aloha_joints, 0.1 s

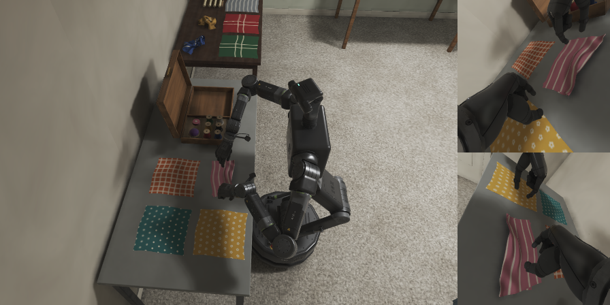R joints 82 40 -96 116 65 -45 19, 404 -24 890, 3 2 -100, 44 90 3, 23, tips 15 21 125, 15 73 125, 6 44 74, -10 41 66, -21 39 60. L joints 31 64 -42 135 44 -63 34, 382 197 895, 8 -3 -100, -88 47 -9, 21, tips 15 -22 125, 15 -72 126, 7 -44 74, -10 -40 66, -22 -39 60. Torso joints 294. Base. Camera 285 1045 2336, 6 -62 -78, -100 -7 -2
[0.534, 1.118, -0.730, 2.359, 0.760, -1.099, 0.599, 0.22, 0.015, -0.022, 0.125, 0.015, -0.072, 0.126, 0.007, -0.044, 0.074, -0.010, -0.040, 0.066, -0.022, -0.039, 0.060, 1.435, 0.694, -1.668, 2.025, 1.134, -0.793, 0.333, 0.24, 0.015, 0.021, 0.125, 0.015, 0.073, 0.125, 0.006, 0.044, 0.074, -0.010, 0.041, 0.066, -0.021, 0.039, 0.060, 0.294, 0.000, 0.000, 0.000]

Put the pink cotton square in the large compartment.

[0.562, 1.139, -0.725, 2.326, 0.838, -1.076, 0.526, 0.22, 0.015, -0.022, 0.125, 0.015, -0.072, 0.126, 0.006, -0.044, 0.074, -0.010, -0.040, 0.066, -0.021, -0.039, 0.060, 1.465, 0.646, -1.679, 1.941, 1.293, -0.782, 0.147, 0.24, 0.015, 0.021, 0.125, 0.014, 0.073, 0.125, 0.006, 0.044, 0.074, -0.010, 0.040, 0.066, -0.021, 0.039, 0.060, 0.294, 0.000, 0.000, 0.000]
